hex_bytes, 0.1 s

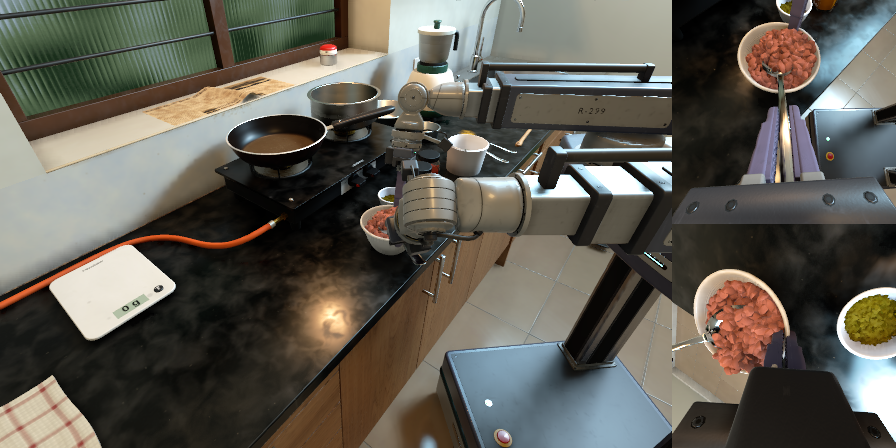R 125 476 693, -12 94 -32, 31 34 88, 3. L 112 434 525, 3 76 65, 99 -13 11, 12. Camera 1360, -2 60 80, 100 3 0

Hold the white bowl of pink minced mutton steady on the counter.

800800800800800800FFF8257FC7CB81A86D859FFF
